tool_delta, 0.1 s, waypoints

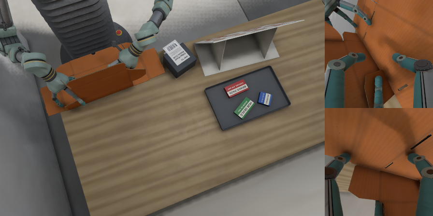R -378 1120 360, 40 86 -31, 87 -25 43, 133, tips 0 -74 147, 65 37 146, -65 37 147. L -193 1099 461, -61 64 -46, -11 50 86, 66, tips 0 41 147, 36 -20 146, -35 -21 147. Base. Camera 1956, 2 96 27, 100 -2 0

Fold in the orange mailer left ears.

R510498517498499498507t500493499i504495501m501505499 L464527446500500500501t500500500i500500500m499499500 B500500500
